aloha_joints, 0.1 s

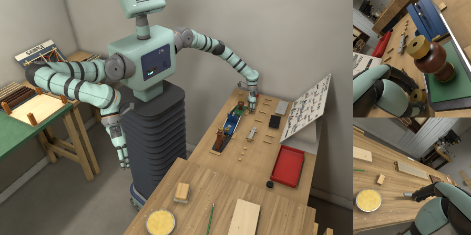R joints 30 114 -28 118 -122 73 -136, 398 -465 420, 0 0 -100, 87 -50 0, 81, tips 13 -10 103, 18 89 104, 3 90 105. L joints 8 64 -35 58 142 -53 -79, 340 518 16, 0 0 -100, -71 71 -1, 20, tips 13 -23 104, 19 -57 105, 5 -55 105. Torso joints 432. Base. Camera 972 -768 1081, -55 54 -63, 72 69 -5
[0.136, 1.118, -0.617, 1.011, 2.475, -0.931, -1.386, 0.25, 0.013, -0.023, 0.104, 0.019, -0.057, 0.105, 0.005, -0.055, 0.105, 0.524, 1.983, -0.485, 2.055, -2.123, 1.277, -2.382, 1.00, 0.013, -0.010, 0.103, 0.018, 0.089, 0.104, 0.003, 0.090, 0.105, 0.432, 0.000, 0.000, 0.000]

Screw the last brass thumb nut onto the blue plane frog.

[0.129, 1.163, -0.645, 1.064, 2.500, -0.906, -1.379, 0.04, 0.014, -0.038, 0.100, 0.019, -0.051, 0.103, 0.005, -0.046, 0.102, 0.524, 1.989, -0.486, 2.056, -2.116, 1.272, -2.382, 1.00, 0.013, -0.010, 0.103, 0.018, 0.089, 0.104, 0.003, 0.090, 0.105, 0.431, 0.000, 0.000, 0.000]
